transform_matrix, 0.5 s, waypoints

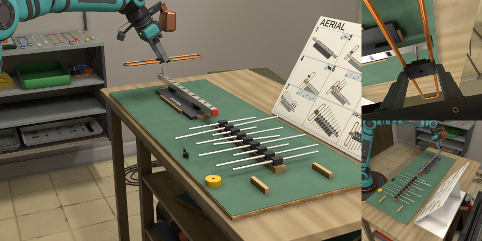R 778 419 126, 47 -3 -88, 5 100 -1, 47. Base. Camera 145 -1099 502, 39 85 -35, 91 -42 -3
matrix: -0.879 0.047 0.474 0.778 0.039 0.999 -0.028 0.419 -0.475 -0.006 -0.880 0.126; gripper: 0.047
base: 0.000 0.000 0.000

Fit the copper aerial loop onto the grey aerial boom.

matrix: -0.880 0.047 0.472 0.778 0.039 0.999 -0.026 0.419 -0.473 -0.004 -0.881 0.117; gripper: 0.037
